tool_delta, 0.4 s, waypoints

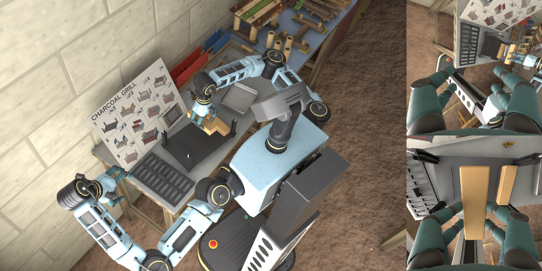R 35 1167 864, 1 100 0, 71 -1 71, 33, tips 19 -24 130, 19 25 131, -19 25 131, -19 -24 131. L -236 1058 521, 37 77 52, 37 -64 67, 66, tips 19 41 131, 19 -41 131, -19 -41 131, -19 41 131. Base. Camera 2157, 2 83 56, 100 -3 0

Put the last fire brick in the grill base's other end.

R521408539501501496486t500527487i500458476m500457475r500543476 L500500500500500500501t500500500i500500500m500500500r500500500
